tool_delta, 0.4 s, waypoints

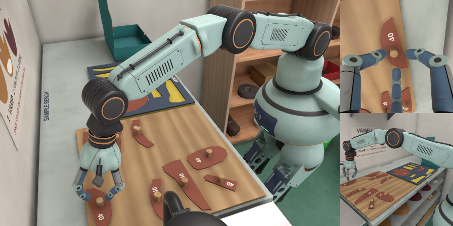R -178 552 436, -18 98 -13, -92 -12 38, 40, tips 0 -28 147, 24 14 146, -24 14 146. Base. Camera 621, 0 59 81, 100 1 0

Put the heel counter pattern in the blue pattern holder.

R496498526500500500475t500512500i488493500m512493500 B500500500
